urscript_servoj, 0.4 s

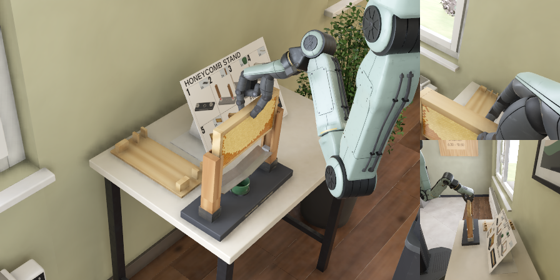R joints 47 0 128 37 -101 -20, 446 -173 325, 8 27 -96, 99 -10 5, 8, tips 20 37 149, 21 74 150, 8 54 76, -14 52 67. Torso joints 806. Base. Camera -91 1030 1233, 37 -69 -61, -86 -51 5
servoj([0.8272, -0.0033, 2.2367, 0.6510, -1.7614, -0.3527])
rq_move(236)
set_thumb([0.020, 0.037, 0.149])
set_index([0.021, 0.074, 0.150])
set_middle([0.008, 0.054, 0.076])
set_ring([-0.014, 0.052, 0.067])
set_torso([0.806])
set_base([0.000, 0.000, 0.0000])

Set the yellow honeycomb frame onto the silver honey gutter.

servoj([0.8281, -0.0606, 2.1505, 0.6389, -1.6434, -0.4409])
rq_move(255)
set_thumb([0.025, 0.063, 0.140])
set_index([0.025, 0.050, 0.141])
set_middle([0.008, 0.053, 0.076])
